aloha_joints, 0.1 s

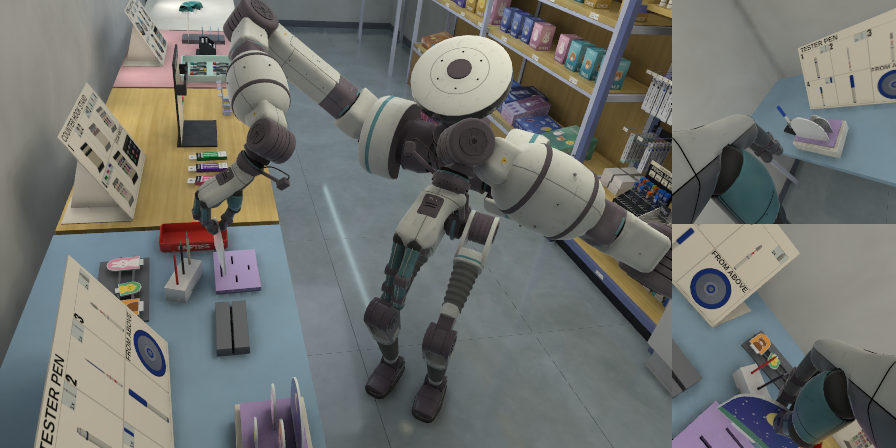R joints 9 131 30 123 80 -81 89, 658 -368 164, -13 -21 -97, 82 -58 1, 0, tips 21 49 153, 29 69 154, 6 68 154. L joints 138 45 -70 112 74 -98 62, 724 134 290, 0 0 -100, -100 0 0, 119, tips 22 14 152, 30 -130 154, 6 -130 154. Torso joints 278. Base. Camera 1471 361 887, -75 -38 -55, -50 86 8
[2.406, 0.788, -1.219, 1.947, 1.293, -1.707, 1.085, 1.00, 0.022, 0.014, 0.152, 0.030, -0.130, 0.154, 0.006, -0.130, 0.154, 0.164, 2.294, 0.531, 2.143, 1.403, -1.407, 1.555, 0.00, 0.021, 0.049, 0.153, 0.029, 0.069, 0.154, 0.006, 0.068, 0.154, 0.278, 0.000, 0.000, 0.000]

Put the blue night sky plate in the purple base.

[2.406, 0.788, -1.219, 1.947, 1.293, -1.707, 1.085, 1.00, 0.022, 0.014, 0.152, 0.030, -0.130, 0.154, 0.006, -0.130, 0.154, 0.147, 2.322, 0.518, 2.127, 1.448, -1.468, 1.670, 0.00, 0.023, 0.056, 0.150, 0.029, 0.063, 0.152, 0.006, 0.065, 0.153, 0.278, 0.000, 0.000, 0.000]
